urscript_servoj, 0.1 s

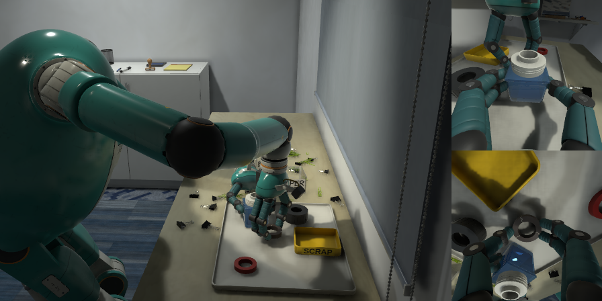R joints 71 76 -58 107 80 -80 -162, 467 -305 29, -1 0 -100, -86 -50 1, 39, tips 0 -29 145, 12 28 146, -12 26 146. L joints 59 4 -30 67 91 -60 14, 457 -216 38, -16 -95 -26, -99 16 1, 51, tips 0 35 145, 12 -33 146, -12 -33 146. Torso joints 411. Base. Camera 129 -1133 558, 25 90 -35, 96 -27 -2
servoj([1.2339, 1.3244, -1.0116, 1.8762, 1.4024, -1.3964, -2.8237]) # right
rq_move(176) # right
set_thumb([0.000, -0.029, 0.145]) # right
set_index([0.012, 0.028, 0.146]) # right
set_middle([-0.012, 0.026, 0.146]) # right
servoj([1.0222, 0.0753, -0.5204, 1.1633, 1.5838, -1.0450, 0.2431]) # left
rq_move(151) # left
set_thumb([0.000, 0.035, 0.145]) # left
set_index([0.012, -0.033, 0.146]) # left
set_middle([-0.012, -0.033, 0.146]) # left
set_torso([0.411])
set_base([0.000, 0.000, 0.0000])

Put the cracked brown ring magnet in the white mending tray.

servoj([1.2213, 1.3139, -1.0189, 1.8683, 1.3836, -1.3818, -2.8227]) # right
rq_move(205) # right
set_thumb([0.000, -0.024, 0.144]) # right
set_index([0.012, 0.024, 0.145]) # right
set_middle([-0.012, 0.023, 0.146]) # right
rq_move(181) # left
set_thumb([0.000, -0.001, 0.131]) # left
set_index([0.012, -0.005, 0.138]) # left
set_middle([-0.012, -0.005, 0.138]) # left
